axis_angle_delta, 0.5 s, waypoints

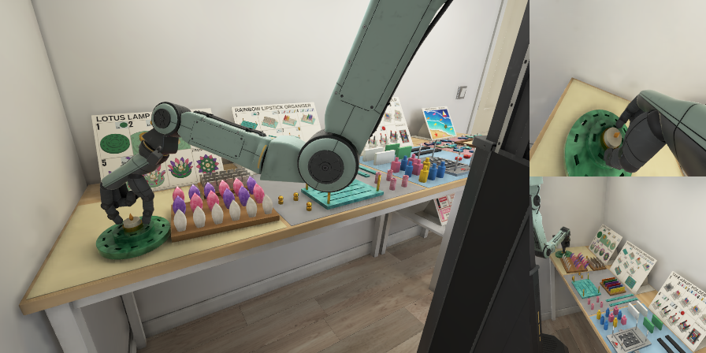R 656 -1 58, 3 1 -100, 96 27 3, 29, tips 19 23 149, 20 89 150, 8 53 85, -13 48 77. Base. Camera 208 425 357, 24 -90 -36, -97 -25 -2

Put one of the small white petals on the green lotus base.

position: -0.3 -0.2 2.7; rotation: -0.15 0.20 -0.97 2.6; gripper: 2.8; thumb: 0.0 0.1 0.0; index: -0.1 -0.1 0.0; middle: 0.0 0.0 0.5; ring: 0.0 0.0 0.3
base: 0.0 0.0 0.0
